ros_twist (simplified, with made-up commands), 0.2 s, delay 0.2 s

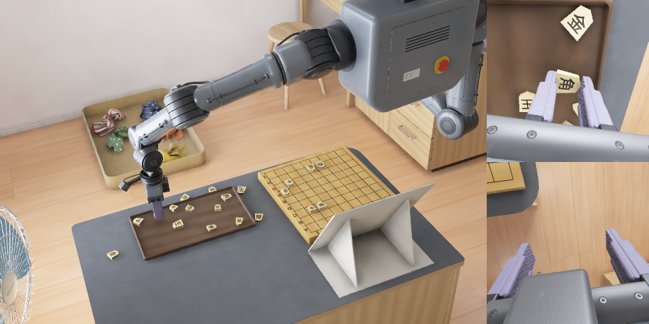R 376 -168 194, 25 21 -95, 97 -3 25, 94. L 338 631 38, 0 0 -100, 96 -26 0, 30. Base. Camera -1150 994 1305, 74 -33 -59, -45 -89 -7

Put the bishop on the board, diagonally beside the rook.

right_twist: {linear: {x: 0.000, y: 0.000, z: 0.000}, angular: {x: 0.00, y: 0.00, z: 0.00}}
right_gripper: {position: 0.094}
left_twist: {linear: {x: -0.034, y: -0.203, z: 0.060}, angular: {x: 0.00, y: 0.00, z: -1.01}}
left_gripper: {position: 0.024}
cmd_vel: {linear: {x: 0.000, y: 0.000}, angular: {z: 0.00}}
